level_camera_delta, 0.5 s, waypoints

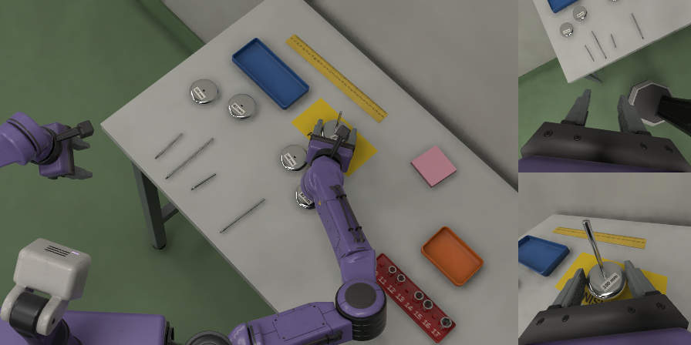R 241 1765 898, 23 49 84, 96 0 -27, 70. L -294 1549 714, 36 91 22, 14 19 -97, 49. Camera 2643, 3 91 41, 100 -4 0

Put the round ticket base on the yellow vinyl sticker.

R499511499500498500490 L500500500500500500500
